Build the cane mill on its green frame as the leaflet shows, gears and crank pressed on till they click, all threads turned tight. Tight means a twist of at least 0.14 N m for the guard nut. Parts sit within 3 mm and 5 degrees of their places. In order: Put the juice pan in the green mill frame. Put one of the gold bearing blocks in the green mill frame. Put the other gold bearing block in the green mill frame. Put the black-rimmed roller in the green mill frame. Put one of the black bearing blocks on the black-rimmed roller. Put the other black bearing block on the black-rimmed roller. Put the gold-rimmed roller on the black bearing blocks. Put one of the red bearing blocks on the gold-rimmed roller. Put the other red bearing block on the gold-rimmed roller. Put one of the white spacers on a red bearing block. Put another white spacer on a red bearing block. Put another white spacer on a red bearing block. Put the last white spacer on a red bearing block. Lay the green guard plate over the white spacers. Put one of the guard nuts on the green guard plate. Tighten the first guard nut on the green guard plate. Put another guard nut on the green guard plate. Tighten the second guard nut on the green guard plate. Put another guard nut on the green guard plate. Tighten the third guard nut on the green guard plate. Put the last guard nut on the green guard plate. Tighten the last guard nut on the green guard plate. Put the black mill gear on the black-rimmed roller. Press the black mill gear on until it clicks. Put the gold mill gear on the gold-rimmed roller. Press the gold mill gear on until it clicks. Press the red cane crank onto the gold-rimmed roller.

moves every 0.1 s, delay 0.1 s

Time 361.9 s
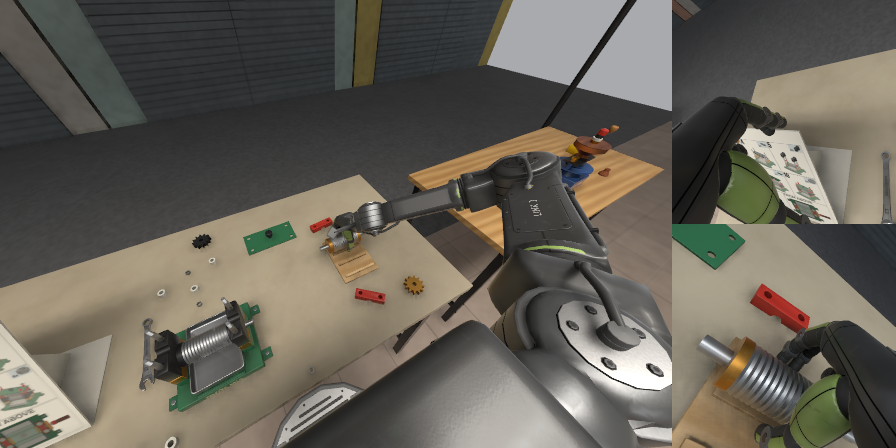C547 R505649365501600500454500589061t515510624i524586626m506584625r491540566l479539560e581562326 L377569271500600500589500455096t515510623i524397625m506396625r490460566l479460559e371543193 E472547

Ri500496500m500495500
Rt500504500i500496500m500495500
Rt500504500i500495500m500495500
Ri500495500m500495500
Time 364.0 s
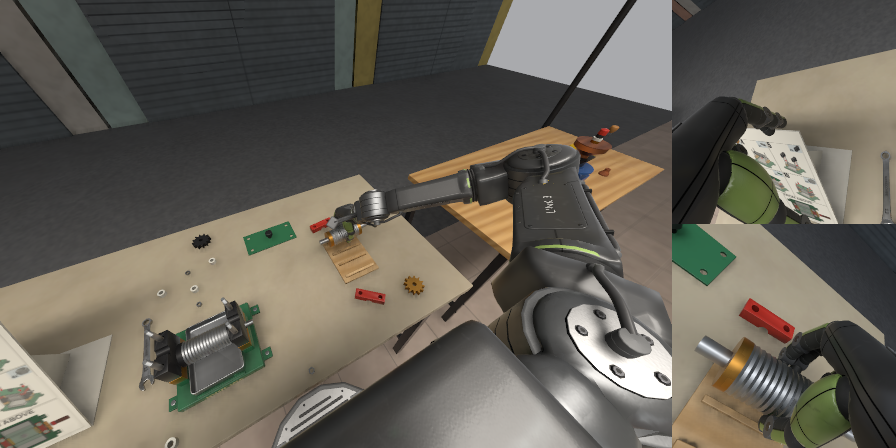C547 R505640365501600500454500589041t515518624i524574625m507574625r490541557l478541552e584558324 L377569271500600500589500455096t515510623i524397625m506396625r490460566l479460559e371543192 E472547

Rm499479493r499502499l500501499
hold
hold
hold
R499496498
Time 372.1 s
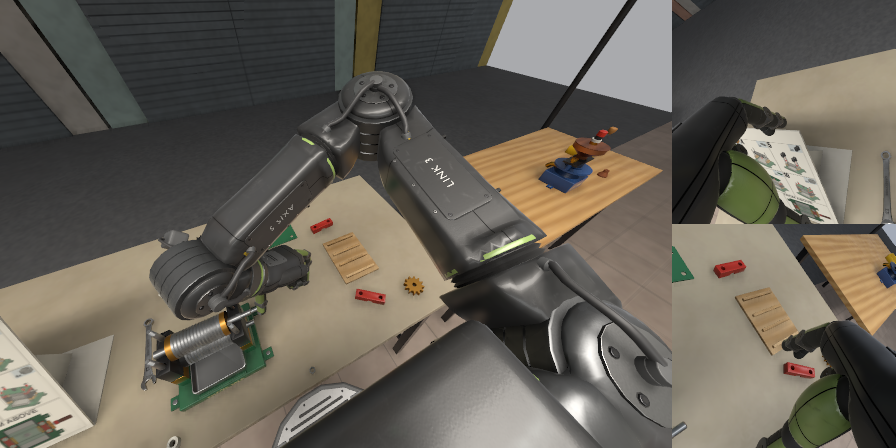C547 R475605301500600501561499579096t515489623i524605625m506606625r490540566l479539559e512534325 L378570271500600500589500455096t515510623i524397625m506396625r490460566l479460559e371544193 E472547

R547506516499533500500e534484506
R546513516500533500500e536502512
R543526514500531499500e531517514
R540538513499528499500
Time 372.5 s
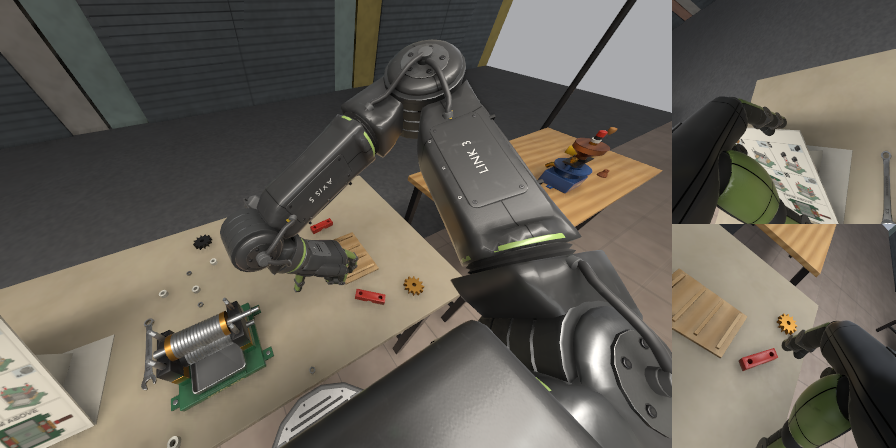C547 R494609308500600500591500541096t515489623i524605625m506606625r490540566l479539559e527527328 L378570271500600500589500455096t515510623i524397625m506396625r490460566l479460559e371544193 E472547

R538545512499527500500e534535515
R537546512500526500500e535537512
R536545511501524500500e531533507
R532541510501522500500e532532504
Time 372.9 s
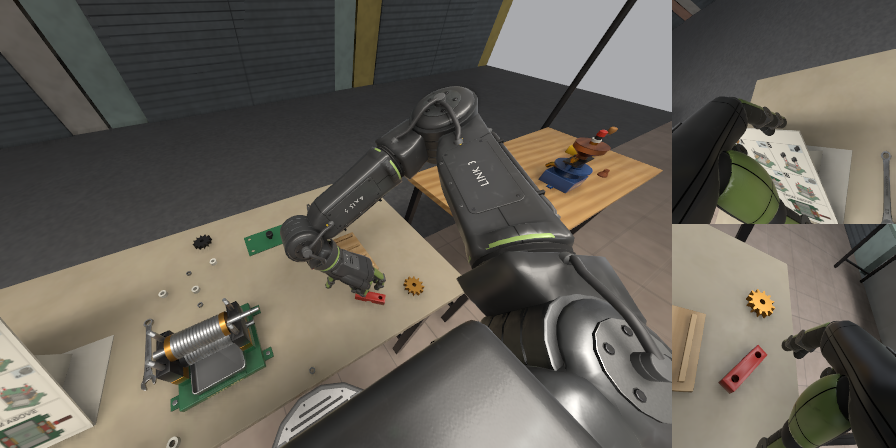C547 R510629313500600499600500501096t515489623i524605625m506606625r490540566l479539559e541541334 L377570271500600500589500455096t515510623i524397625m506396625r490460566l479460559e371544193 E472547

R524530507500517500500e528531501
R516519505500511500500 Le500499500
R508509502500505500500
R503502500
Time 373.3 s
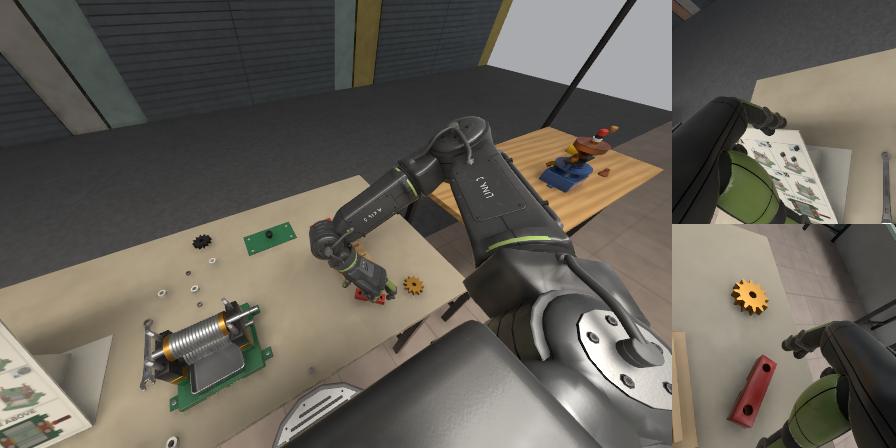C547 R519641316500600499598500478096t515489623i524605625m506606625r490540566l479539559e552553335 L377570271500600500589500455096t515510623i524397625m506396625r490460566l479460559e370544193 E472547

hold
hold
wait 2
R500499500
R499499499
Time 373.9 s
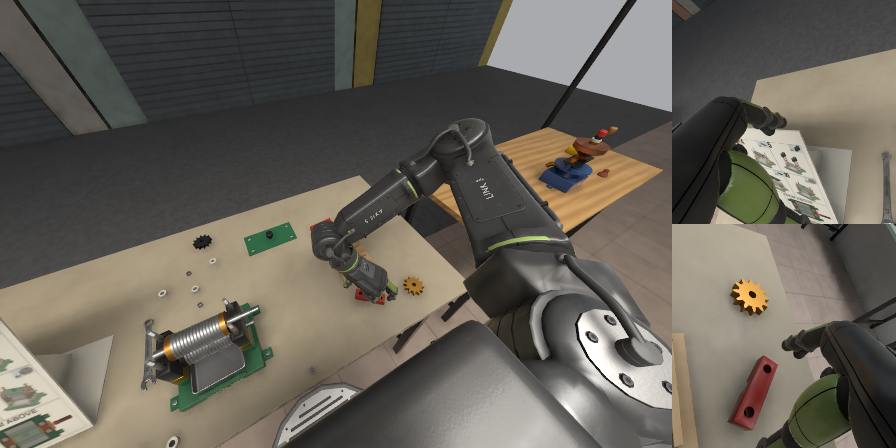C547 R520642316500600499598500478096t515489623i524605625m506606625r490540566l479539559e553553335 L377570271500600500589500455096t515510623i524397625m506396625r490460566l479460559e371543193 E472547

hold
hold
hold
R506509501
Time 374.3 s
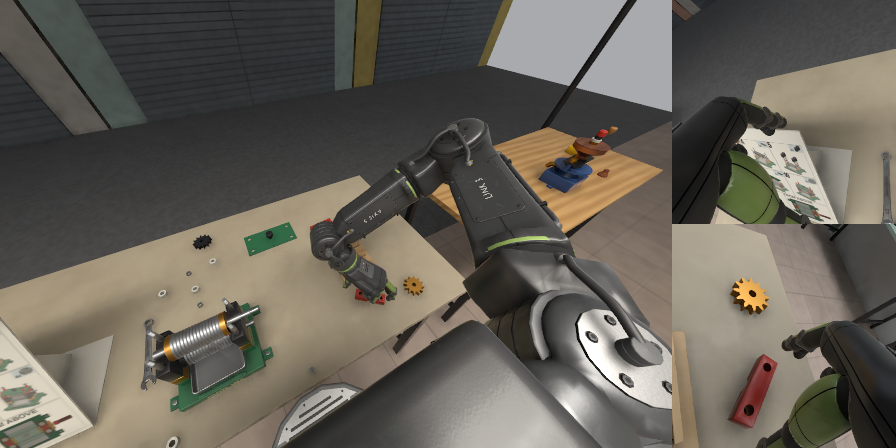C547 R519642316500600499598500478096t515489623i524605625m506606625r490540566l479539559e553553335 L377570271500600500589500455096t515510623i524397625m506396625r490460566l479460559e371543193 E472547

R510518502e508517499 Le500500501
R510522502e510525498
R507521501501500500500
R505516500
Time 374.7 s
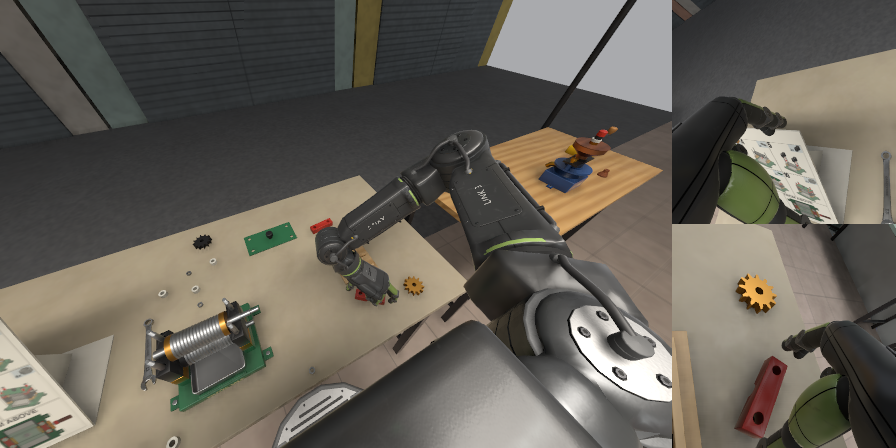C547 R522648317500600499598499478096t515489623i524605625m506606625r490540566l479539559e555559334 L377570271500600500589500455096t515510623i524397625m506396625r490460566l479460559e371543193 E472547

R502510499
hold
hold
hold
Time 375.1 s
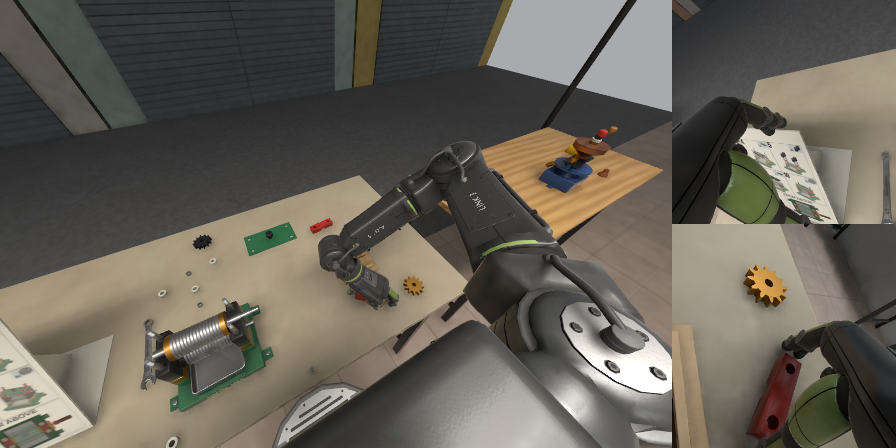C547 R523653317501600500598499478096t515489623i524605625m506606625r490540566l479539559e555563334 L377570271500600500589500455096t515510623i524397625m506396625r490460566l479460559e371543193 E472547

Rt500509501i500495501m500495500
hold
Rt500507501i500495500m500495500
Rt500505500i500496499m500495500
Rt500501500i500496500m500495500
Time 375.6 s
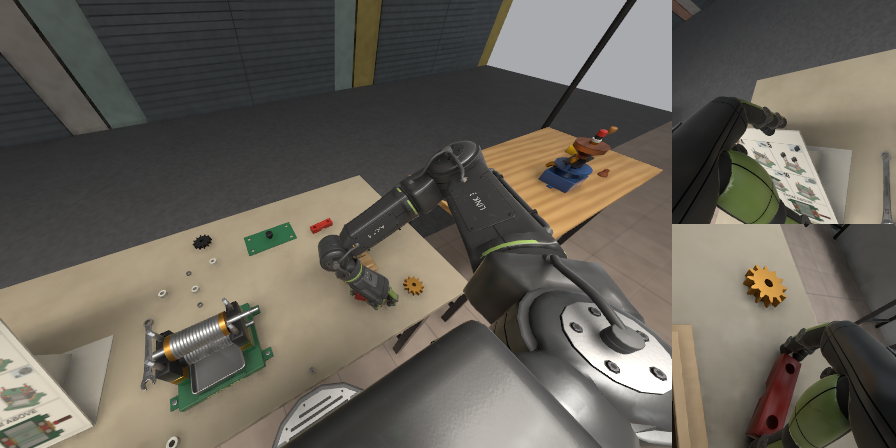C547 R523653317501600500598499478088t515497624i524599626m506601625r490540566l479539559e555563334 L377570271500600500589500455096t515510623i524397625m506396625r490460566l479460559e371543193 E472547

Rt500499500i500495500m500495500
Ri500494500m500495500
Ri499500500m500495500
Rt500501500i500502500m500495500
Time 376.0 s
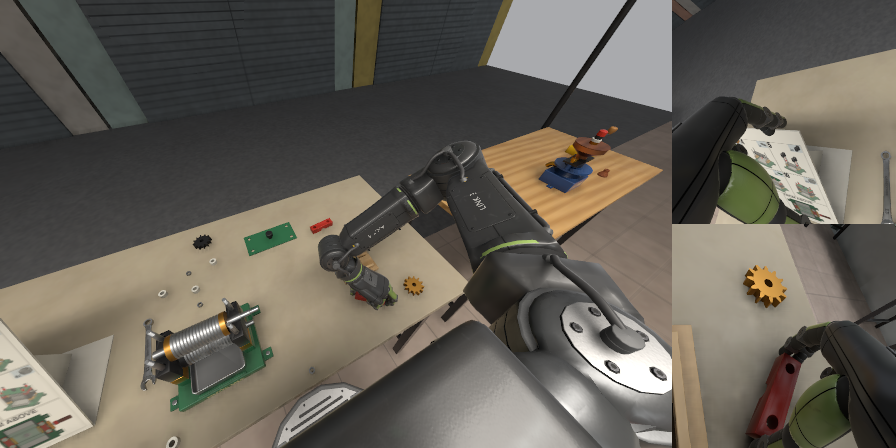C547 R523653317501600500598499478083t515496624i524593625m506594625r490540566l479539559e555563334 L377570271500600500589500455096t515510623i524397625m506396625r490460566l479460559e371543193 E472547

Ri500498500m500499500
Rt500521502i500488501m500491500r500500498l500500499
Rt501540499i499479500m500482498r500500497l500500497
Rt503553493i498474499m500475496l501500497
R501495500i498474498r500500497
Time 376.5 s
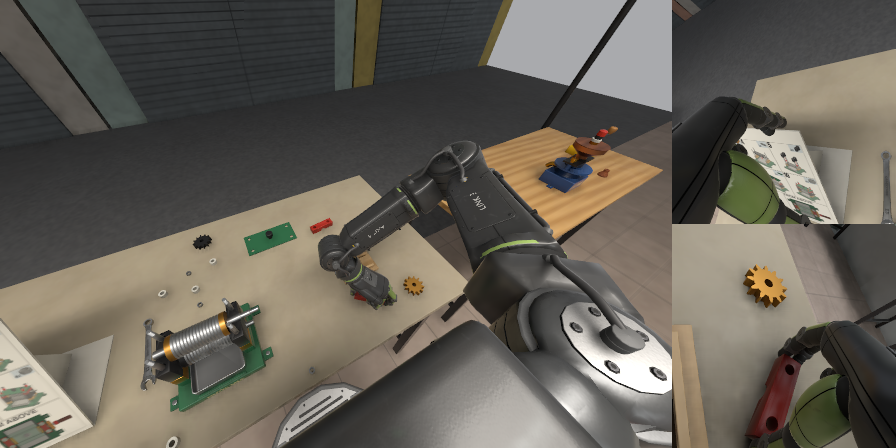C547 R523653317501600500598499478079t515498625i524592626m506592625r490540565l478539558e555563334 L377570271500600500589500455096t515510623i524397625m506396625r490460566l479460559e371543193 E472547

R501490500i498473498m500474495r500500497l501501498
R501485500l501501498
R501482499r500500497l500500498
R500482499l500500498
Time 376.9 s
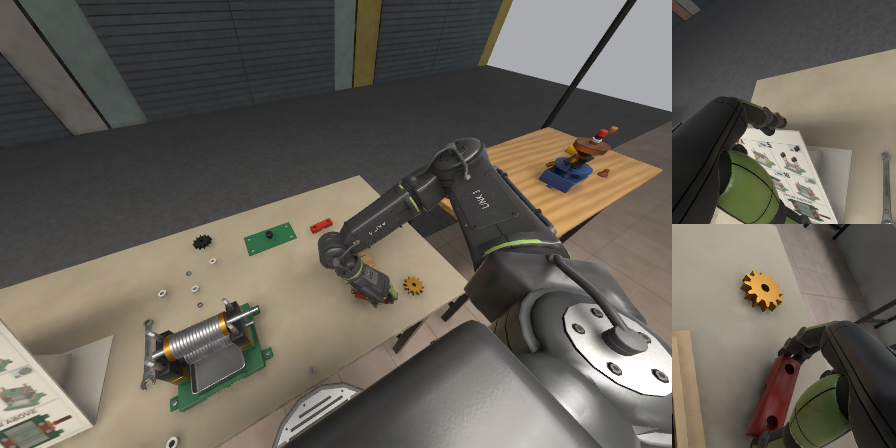C547 R523650317501600500598499478077t515499625i524592626m507592625r490540561l479540555e556561334 L377570271500600500589500455096t515510623i524397625m506396625r490460566l479460559e371543193 E472547

R500487499r500501497l500500498
R500493500
R501497500r500501498l500501498
hold
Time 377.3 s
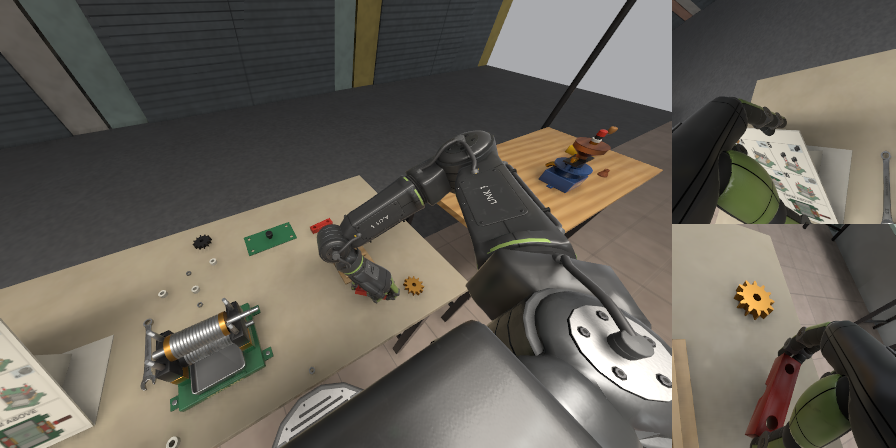C547 R523645317500600500598500478077t515499625i524592626m507592625r490541558l479540553e557558334 L377570271500600500589500455096t515510623i524397625m506396625r490460566l479460559e371543193 E472547

hold
R494495497500491500500m499474495r500501499l500501499
R485491494500481500500
R474486491500474501500
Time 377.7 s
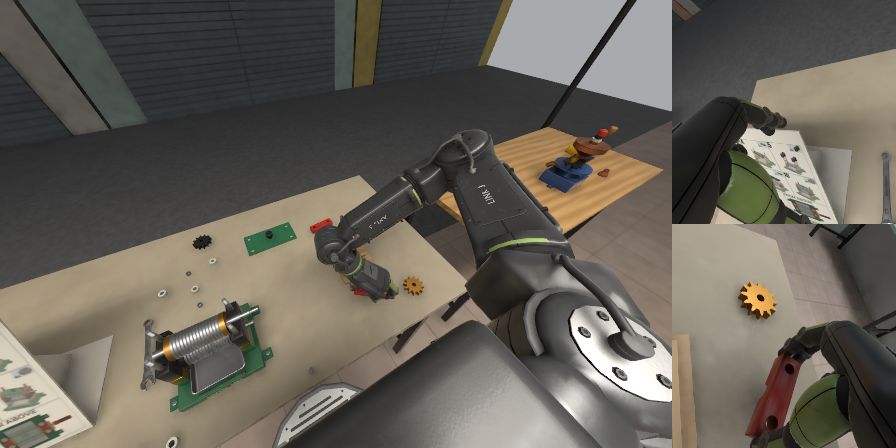C547 R521644317501600500599499487077t515499625i524592626m506592625r490541557l478542551e556558334 L377570271500600500589500455096t515510623i524397625m506396625r490460566l479460559e370543192 E472547

R467482489500469501500r499502499
R462480488500467501500e455488499
R461480487500467500500e454484497
R462480487500466500500
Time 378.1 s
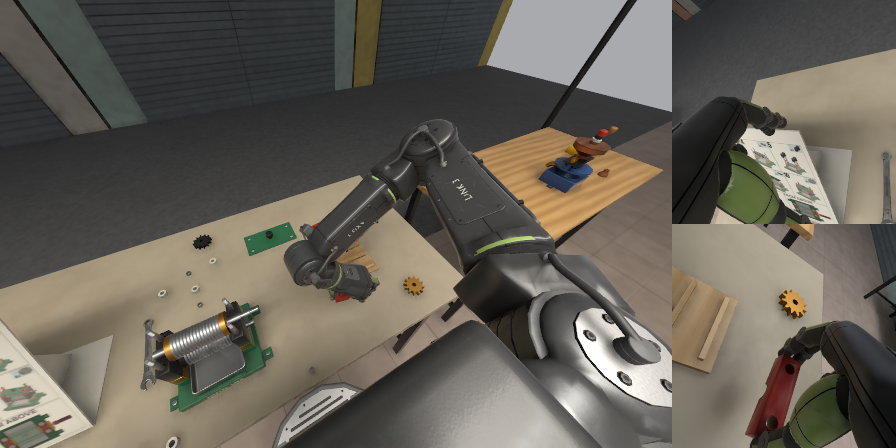C547 R506636312500600500594500534077t515499625i524592626m506592625r490543556l478542550e540554335 L377570271500600500589500455096t515510623i524397625m506396625r490460566l479460559e371543193 E472547

R462480487500466501500
R462480488500467501500
R462479488500467501500
R462480488500467501500
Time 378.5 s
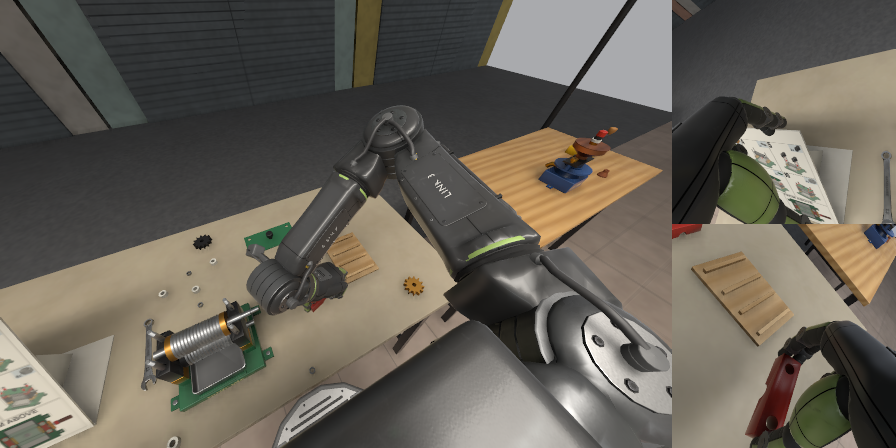C547 R488628307500600500565500576077t515499625i524592626m506592625r489543556l478542550e523547331 L378570271500600500589500455096t515510623i524397625m506396625r490460566l479460559e371543193 E472547

R461480488500467501500
R461479487499466501500
R462479487499466501500
R462480488500466502500
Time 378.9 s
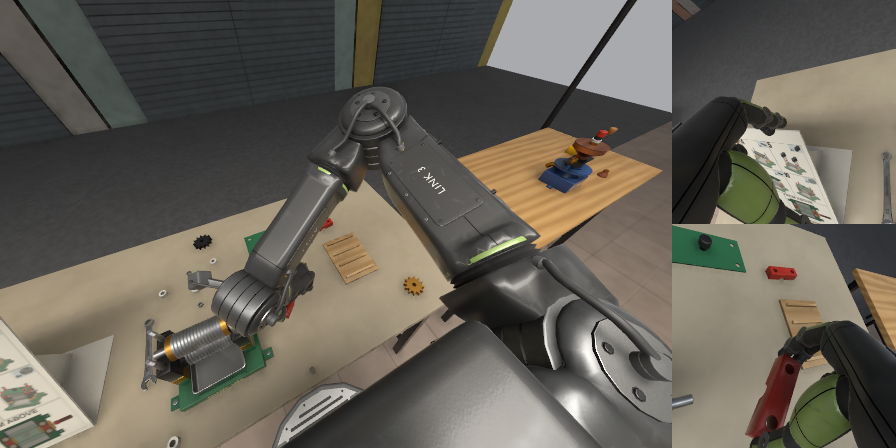C547 R471620301500600498520502598077t515499625i524592626m506592625r489543556l478542550e513540327 L378570271500600500589500455096t515510623i524397625m506396625r490460566l479460559e371543193 E472547

R462479488500467502500
R464480488500468501500
R467482489500471501500
R475486492500478501500
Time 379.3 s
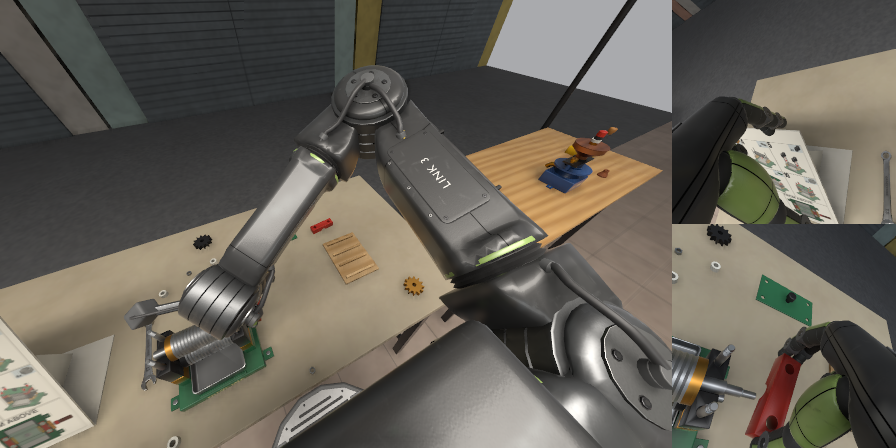C547 R454612296500600498471502596077t515499625i524592626m506592625r489543556l478542550e510533323 L378570271500600500589500455096t515510623i524397625m506396625r490460566l479460559e371543193 E472547

R485490495500486501500
R494494497500493501500
hold
hold
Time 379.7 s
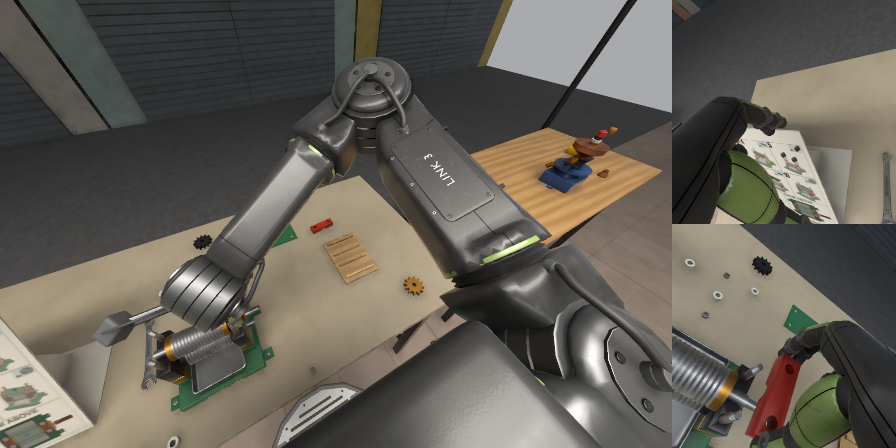C547 R448609294500600498453502588077t515499625i524592626m506592625r489543556l478542550e510531322 L378570271500600500589500455096t515510623i524397625m506396625r490460566l479460559e371543193 E472547

hold
hold
hold
R502499500
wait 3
R496499496
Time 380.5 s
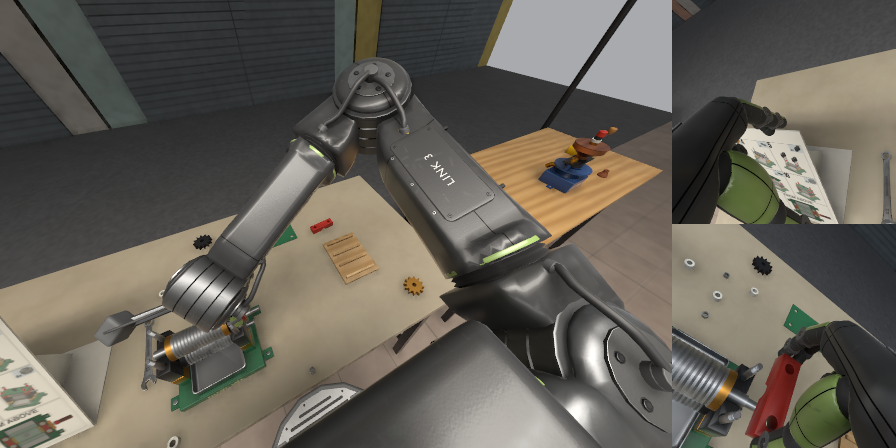C547 R448609294500600498454502589077t515499625i524592626m506592625r489543556l478542550e510531323 L378570271500600500589500455096t515510623i524397625m506396625r490460566l479460559e371543193 E472547

R490500493501500500500
R490501493
R493503494501500500500
R497505497
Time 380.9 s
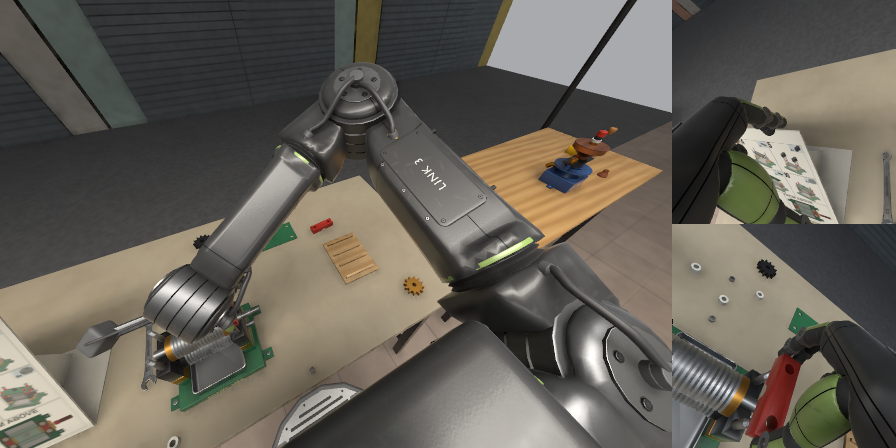C547 R444610292500600499454501589077t515499625i524592626m506592625r489543556l478542550e506531321 L378570271500600500589500455096t515510623i524397625m506396625r490460566l479460559e371543193 E472547

R500506499
R502505500
R502503500
hold
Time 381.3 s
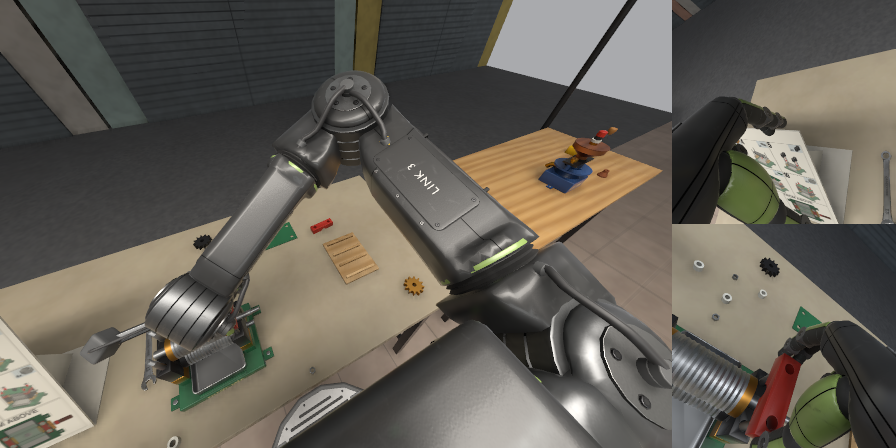C547 R443613292500600499454501589077t515499625i524592626m506592625r489543556l478542550e504533320 L378570271500600500589500455096t515510623i524397625m506396625r490460566l479460559e371543193 E472547

R501499499
hold
hold
R502502500501500500500
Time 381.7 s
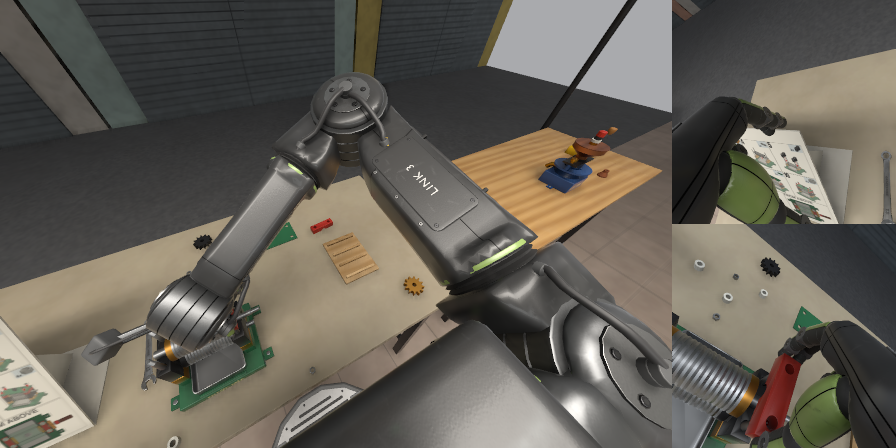C547 R443613291500600500454500589077t515499625i524592626m506592625r489543556l478542550e504534320 L378570271500600500589500455096t515510623i524397625m506396625r490460566l479460559e371543193 E472547

R501506500e497510501
R501511499e497521504
R501514499501499500500e498525505
R502514500e499525504
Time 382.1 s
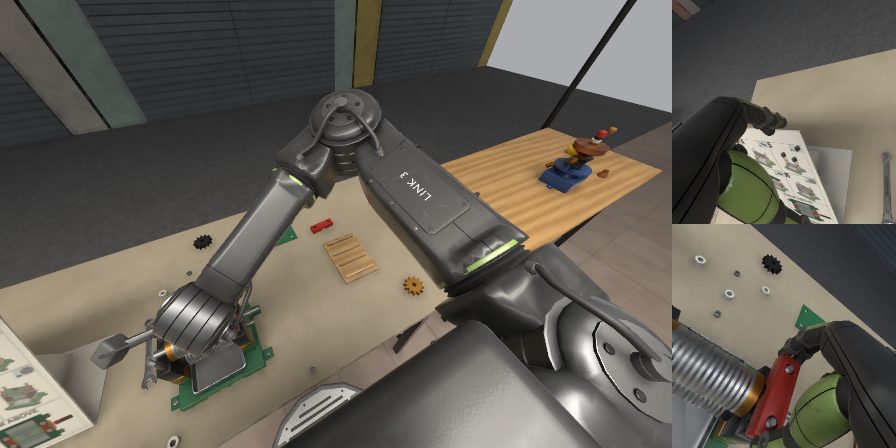C547 R443617292500600501454500589077t515499625i524592626m506592625r489543556l478542550e503539321 L378570271500600500589500455096t515510623i524397625m506396625r490460566l479460559e371543193 E472547

R502513500e499519503
R502508500e499511501
R502505499t503538497i499479500m499480498
Rt501513501i500493501m500493500
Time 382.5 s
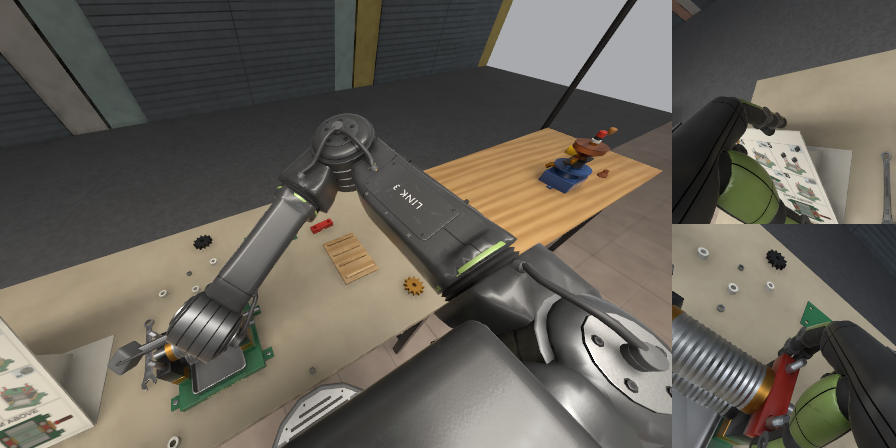C547 R443623292501600501453499588077t516499625i524592626m506592625r489543556l478542550e503546322 L378570271500600500589500455096t515510623i524397625m506396625r490460566l479460559e371543193 E472547

Rt500499500i500501500m500501500
Rt499497500i500503500m500503500
Rt499496500i500505500m500505500
Rt500492499i500508500m500512500r500498504l501498504
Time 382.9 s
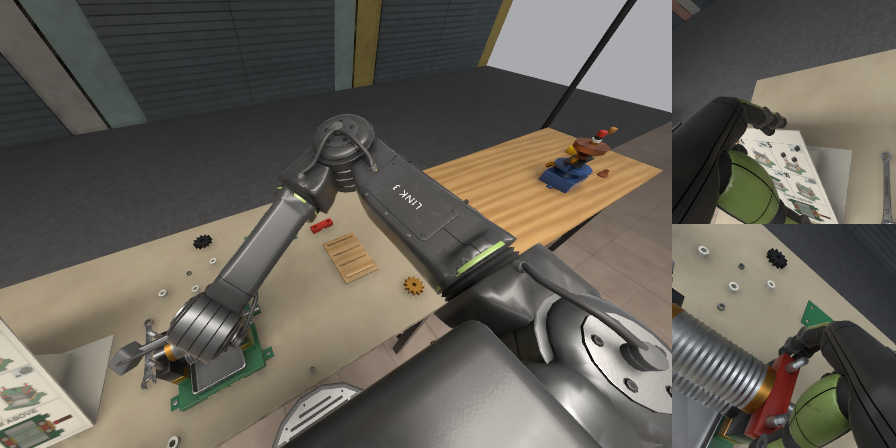C547 R443623292501600501453499588084t515496625i524595626m506595625r489543556l478542550e503547322 L378570271500600500589500455096t515510623i524397625m506396625r490460566l479460559e371543193 E472547

R501499500i500508500m500509500r500499504l500499503
Rt500497499r500498507l501498505
Rr500499504l500499503
Rr500500503
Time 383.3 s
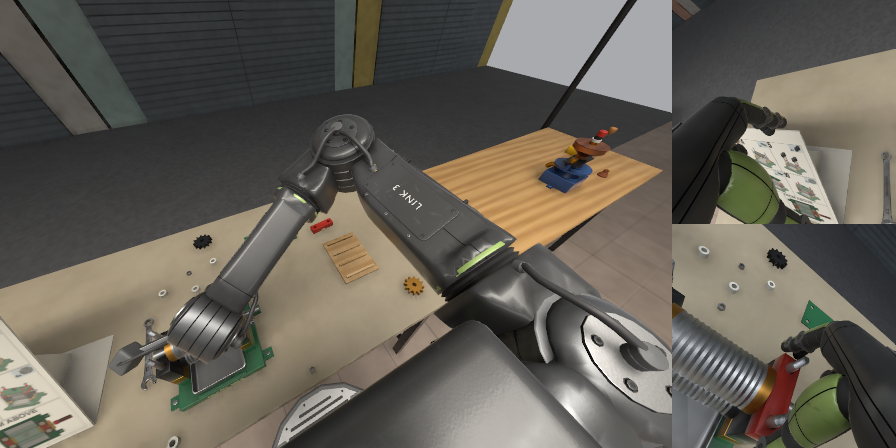C547 R443623292501600501453499588096t515490624i524603625m506604625r490541561l478540555e503547322 L378570271500600500589500455096t515510623i524397625m506396625r490460566l479460559e371543193 E472547

Rr500500502l500500502
Rr500500502
Rr500500502l501500502
R502497500500501501500r500500502l501500502
R504489501500502501500
R509481504500505500500t500499500i500503499m500501500r500499501
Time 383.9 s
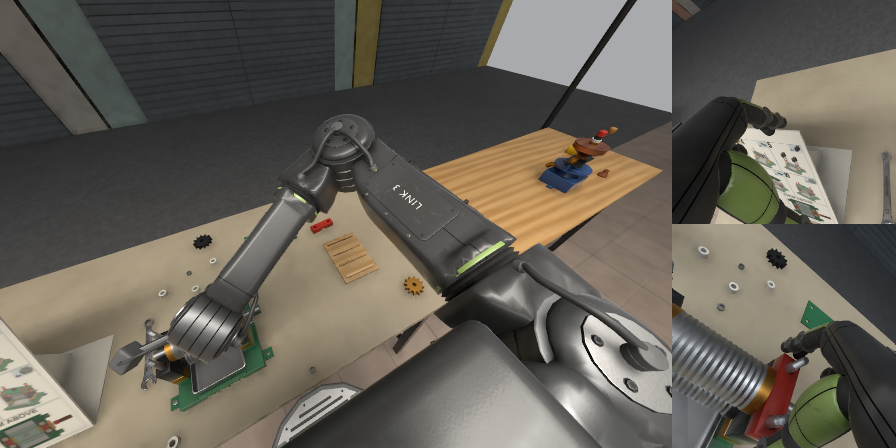C547 R443623292500600501454499589096t515490623i524602625m506604625r490541565l478539558e503547322 L378570271500600500589500455096t515510623i524397625m506396625r490460566l479460559e371543193 E472547

R522480512500513500500
R534484521500521500500
R544491530499527500500
R546497537499531500500
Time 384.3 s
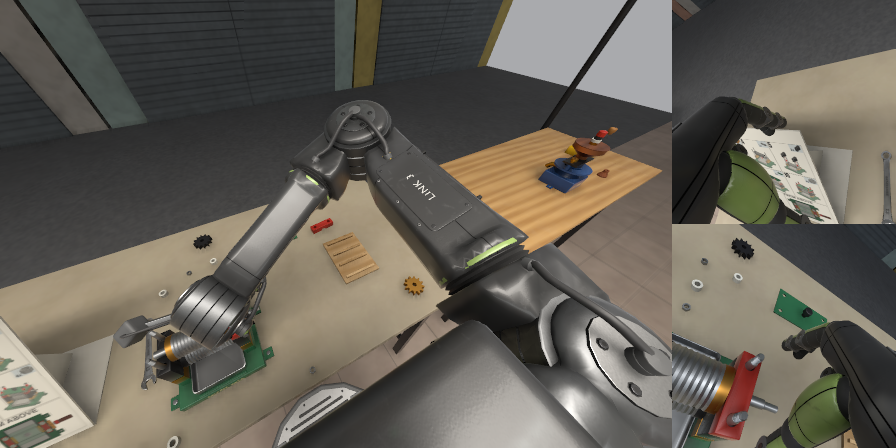C547 R452615297500600501471499596096t515489623i524605625m506605626r490540566l479539559e509543325 L378570271500600500589500455096t515510623i524397625m506396625r490460566l479460559e371543193 E472547

R538500547500529499500
R526500556500526499500
R515499562500523500500
R509499564501520500500
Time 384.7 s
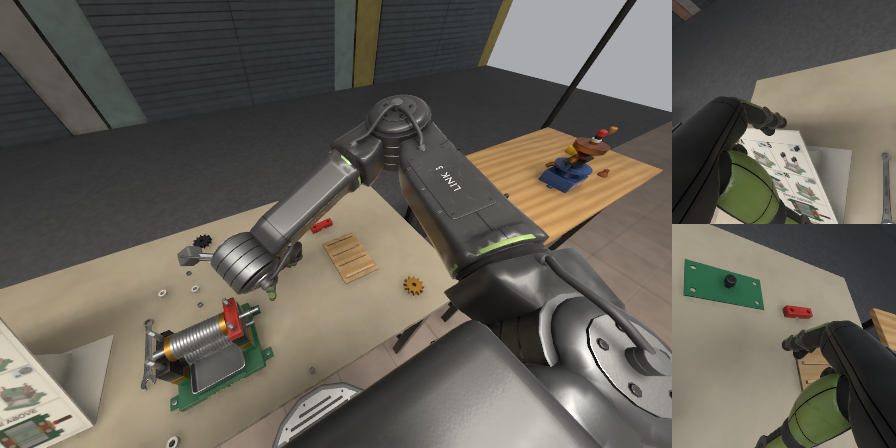C547 R467615317500600500514500599096t515489623i524605625m506605625r490540566l479539559e524543331 L378570271500600500589500455096t515510623i524397625m506396625r490460566l479460559e371543193 E472547

R508500566501519500500
R508502565501520500500
R511509562501520500500
R514518556501520500500
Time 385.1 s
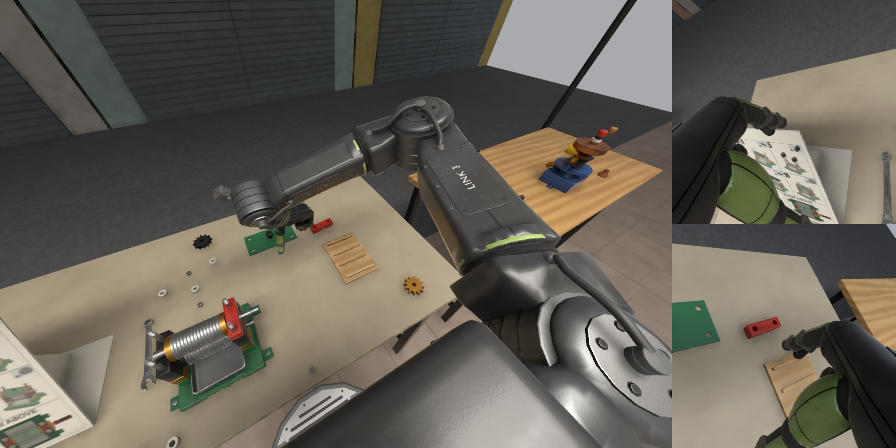C547 R471615346500600500543500590096t515489623i524605625m506605625r490540566l479539559e532545333 L378570271500600500589500455096t515510623i524397625m506396625r490460566l479460559e371543193 E472547

R517530551501520500500
R519539547501520500500
R520541543501519501500
R519539540501518501500
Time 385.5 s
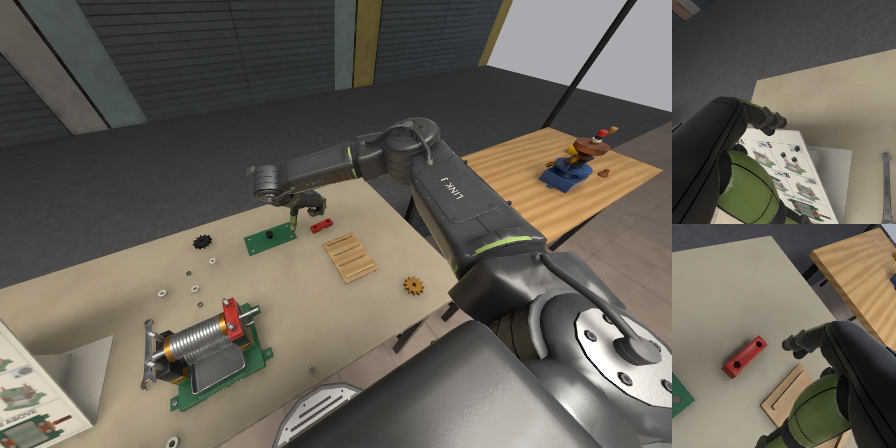C547 R477627369500600499569500573096t515489623i524605625m506605625r490540566l479539559e530554334 L378570271500600500589500455096t515510623i524397625m506396625r490460566l479460559e371543192 E472547

R515530530501514500500
R509520518501509500500
R504510508
R502502501501501500500
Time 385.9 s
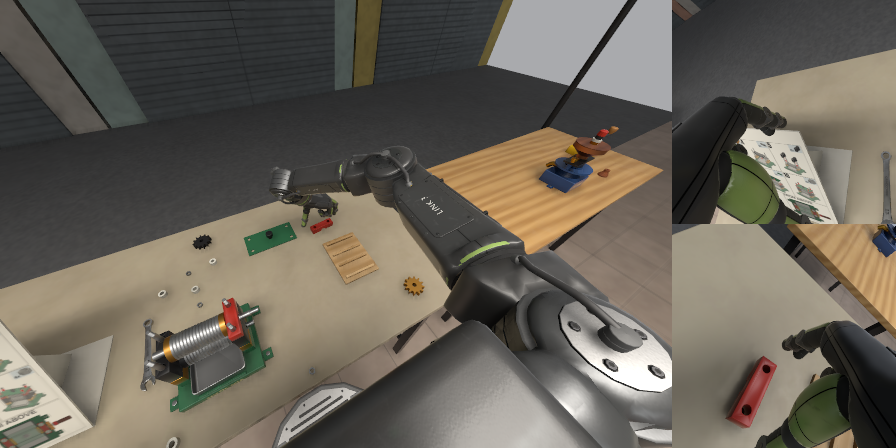C547 R484641382500600499583500556096t515489623i524605625m506605625r490540566l479539559e525565331 L378570271500600500589500455096t515510623i524397625m506396625r490460566l479460559e371543192 E472547

hold
hold
hold
hold
R500499500
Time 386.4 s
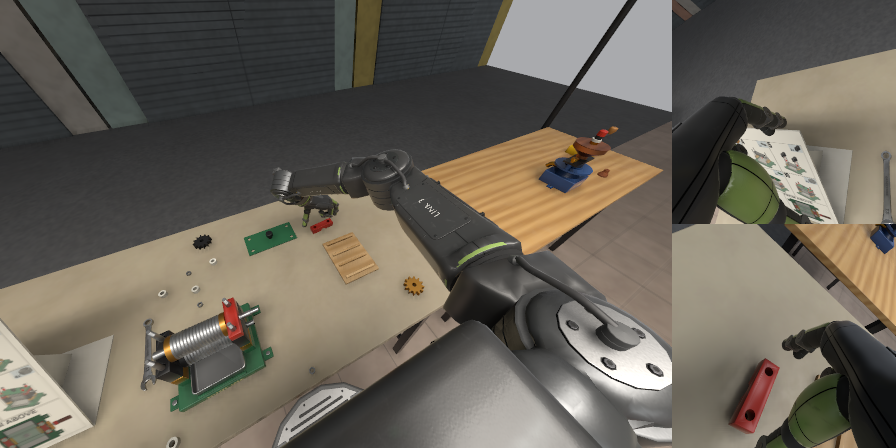C547 R484642383500600500583500555096t515489623i524605625m506605625r490540566l479539559e524565331 L378570271500600500589500455096t515510623i524397625m506396625r490460566l479460559e371543192 E472547

R499499500
R500499499
hold
hold
